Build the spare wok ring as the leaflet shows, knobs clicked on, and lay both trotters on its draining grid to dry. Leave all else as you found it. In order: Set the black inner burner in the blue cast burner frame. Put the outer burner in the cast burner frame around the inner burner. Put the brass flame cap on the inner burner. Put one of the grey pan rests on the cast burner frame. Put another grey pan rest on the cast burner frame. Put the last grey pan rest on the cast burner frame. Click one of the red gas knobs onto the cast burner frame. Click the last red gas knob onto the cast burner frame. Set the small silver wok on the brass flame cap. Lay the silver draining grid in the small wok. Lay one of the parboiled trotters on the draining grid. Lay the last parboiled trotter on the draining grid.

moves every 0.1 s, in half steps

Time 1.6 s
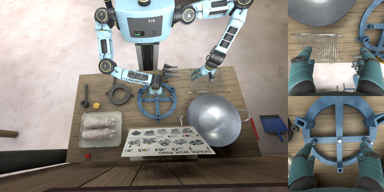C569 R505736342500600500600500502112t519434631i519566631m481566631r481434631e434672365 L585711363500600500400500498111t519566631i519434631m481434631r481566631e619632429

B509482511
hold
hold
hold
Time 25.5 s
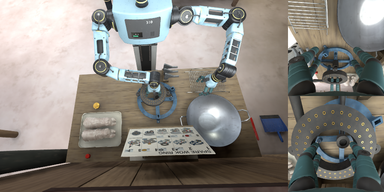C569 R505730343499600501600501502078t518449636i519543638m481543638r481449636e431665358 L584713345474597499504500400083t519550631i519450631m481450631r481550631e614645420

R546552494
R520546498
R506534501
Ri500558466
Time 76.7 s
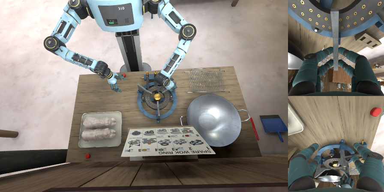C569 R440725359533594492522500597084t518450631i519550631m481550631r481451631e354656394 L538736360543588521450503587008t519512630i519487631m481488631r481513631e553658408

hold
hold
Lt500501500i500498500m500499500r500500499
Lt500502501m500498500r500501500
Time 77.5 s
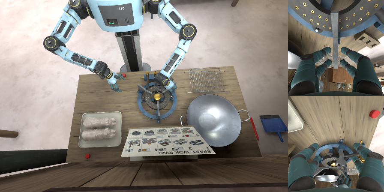C569 R440723359534594495515500599084t518450631i519550631m481550631r481451631e354656394 L537733359542588521450503587028t519522631i519478631m481478631r481522631e553657408

R486468501500448500500e499480496 L452436498498510502500i500489500m500488500r500512500
R473476500500438500500 L432440509497518505500t500505500
R467494497500432500500 L404454530496530509500
R463510498502430500500 L377474548497544513500
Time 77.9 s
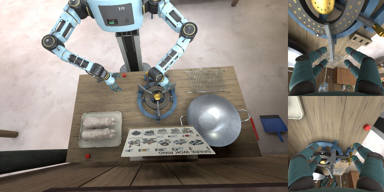C569 R437720359533594506481500598084t518450631i519550631m481550631r481451631e353653394 L525724361542590515460503592044t519530631i519470631m481470631r481530631e553654407

R463522500500434500500 L356492563498556517500
R467526501500444500500 L346508571498564521500
R474524502500456500500 L343520576499572525500
R480518500500468500500 L341528578502576526500
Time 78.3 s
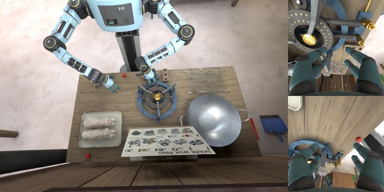C569 R431724358530594517452500588084t518450631i519550631m481550631r481451631e354655394 L500726371534594499495502600044t519530631i519470631m481469631r481530631e549656405

R488512501500480500500 L343536578504580528500
R492506502 L344542580508580527500
L345546578510582526500
L347552577514580526500
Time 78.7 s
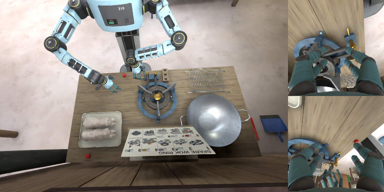C569 R430725359529594519446500584084t518450631i519550631m481550631r481451631e355656394 L475732383519598491539501592044t519530631i519470631m481469631r481530631e540661400

L349558577515578523500
L353566576515574521500
L362572570515568519500
L377576562514558515500
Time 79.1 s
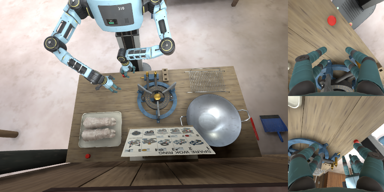C569 R430725358529594519447500585084t518450631i519550631m481550631r481451631e355656394 L451743394505600495572500569044t519530631i519470631m481469631r481530631e524669396

L401576551513546511500
L431576538508536508500
L458568524506524507500
L479552515
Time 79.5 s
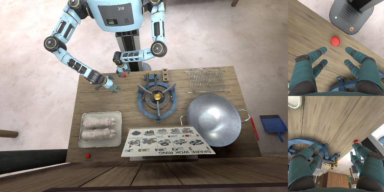C569 R430725359529594519447500585084t518450631i519550631m481550631r481451631e355656394 L440755400501600500584499554044t519530631i519470631m481469631r481530631e512675396

L493534506
L498518502
hold
hold
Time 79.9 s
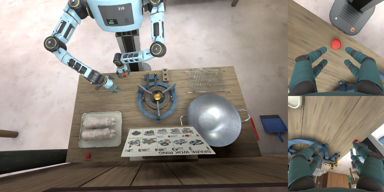C569 R430725358529594519447500585084t518450631i519550631m481550631r481451631e355656394 L439758400500600500585500553044t519530631i519470631m481469631r481530631e511677397

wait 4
R505500503 L503500503
L505500503
hold
L502500502
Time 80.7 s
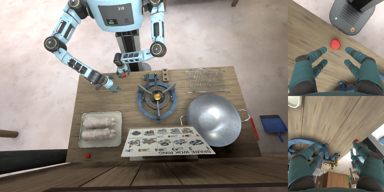C569 R430726359529594519447500585084t518450631i519550631m481550631r481451631e355656393 L439758400500600500585500553044t519530631i519470631m481469631r481530631e511677397

hold
R500498502
hold
L500506502
L498516500
L498530500
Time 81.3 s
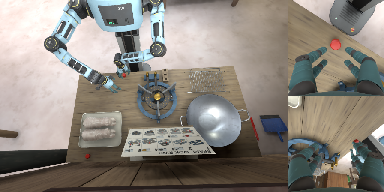C569 R430725359529594519447500585084t518450631i519550631m481550631r481451631e355656393 L439759400500600500585500553044t519530631i519470631m481469631r481530631e511677398

L498542500
L500542500t500495500i500505500m500505500r500495500
L500534500
L502522502t500495500i500505500
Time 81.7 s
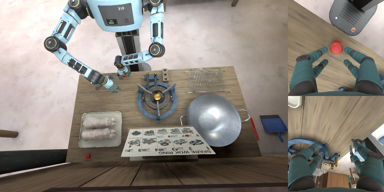C569 R430725359529594519447500585084t518450631i519550631m481550631r481451631e355656393 L439766400500600500585500553038t519527631i519473631m481472631r481527631e509680399

L500512502t500495500i500505500m500505500r500496500
Lt500495500i500505500m500505500r500496500
Lt500495500i500505500m500505500r500496500
Lt500499500i500501500m500505500r500496500
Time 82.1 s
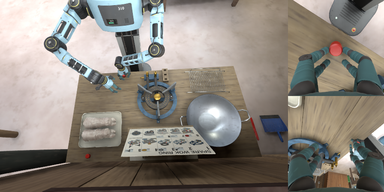C569 R430725359529594519447500585084t518450631i519550631m481550631r481451631e355656393 L439767400500600500585500553029t519522631i519477631m481478631r481523631e508680400

Lm500504500r500496500
Lm500504500r500496500
Lm500504500r500496500
Lm500504500r500496500
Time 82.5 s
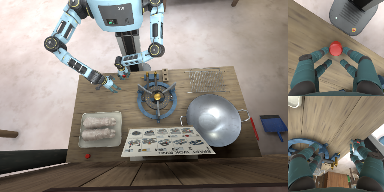C569 R430725359529594519447500585084t518450631i519550631m481550631r481451631e355656393 L439767400500600500585500553029t519522631i519477631m481482631r481519631e508680400

Lm500504500r500496500
Lm500504500r500496500
Lm500504500r500496500
Lm500504500r500496500
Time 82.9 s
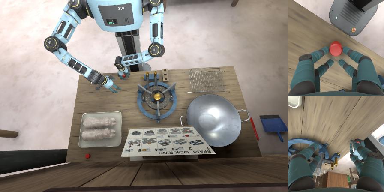C569 R430725359529594519447500585084t518450631i519550631m481550631r481451631e355656393 L439767400500600500585500553029t519522631i519477631m481487631r481514631e508680400

Lm500504500r500502500
Lm500504500
Lm500504500
Lm500504500
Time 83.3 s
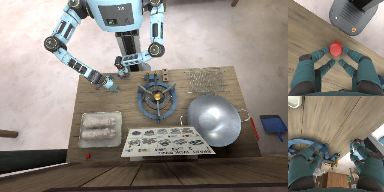C569 R430725359529594519447500585084t518450631i519550631m481550631r481451631e355656393 L439767400500600500585500553029t519522631i519477631m481491631r481515631e508680400

Lm500504500
Lt500483494i500526490m500522488r500477489
Lt500467482i500546470m500539466r500457469
Lt500459471i500554450m500542448r500453451
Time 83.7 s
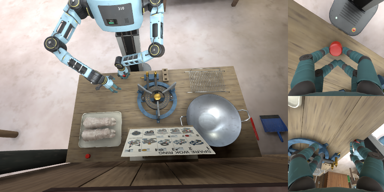C569 R430725359529594519447500585084t518450631i519550631m481550631r481451631e355656393 L439767400500600500585500553025t519520630i519479631m481500628r481509629e508680400

Li500554450
Lt500461474i500555449m500540450r500455452
Lt500462475m500540451
hold
hold
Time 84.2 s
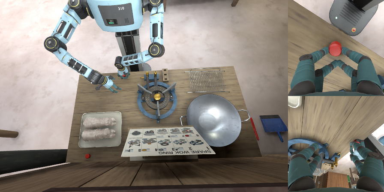C569 R430725359529594519447500585084t518450631i519550631m481550631r481451631e355656393 L439767400500600500585500553023t519518629i519478631m481500628r481509629e508680400

L502486502
L508470500
L526442498
L550420495e564462484
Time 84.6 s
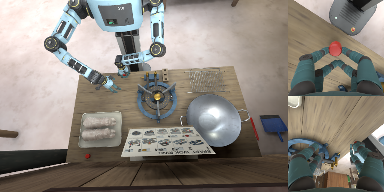C569 R430726359529594519447500585084t518450631i519550631m481550631r481451631e355656393 L441762400500600500585500553023t519518629i519478631m481500628r481509629e511678398

L584400490e597446486
L611390485e622434495
L633390483
L646396482
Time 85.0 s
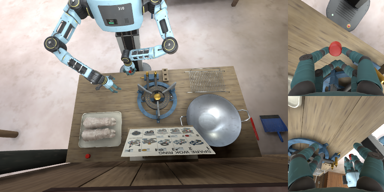C569 R430726359529594519447500585084t518450631i519550631m481550631r481451631e355656393 L458745397499600499585501553023t519518629i519478631m481500628r481509629e529669397

L651406481
L652420483
L640438483
L622462485
